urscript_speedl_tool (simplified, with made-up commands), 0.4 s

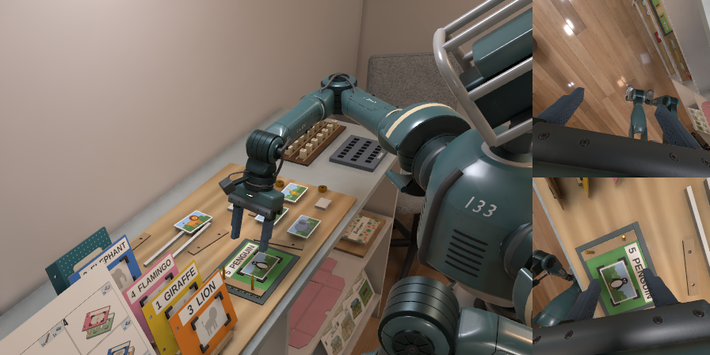R -18 732 1018, -13 97 -19, -80 1 60, 66. L 141 562 377, 0 100 0, -28 0 96, 110. Base. Camera 827, 1 49 87, 100 -2 0

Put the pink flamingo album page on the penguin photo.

right: speedl(in_tool([0.099, 0.063, -0.022, 0.10, 1.09, 0.58]), a=5)
right: rq_move(186)
left: speedl(in_tool([0.000, 0.000, 0.000, 0.00, 0.00, 0.00]), a=5)
left: rq_move(0)
set_base([0.000, 0.000, 0.000])
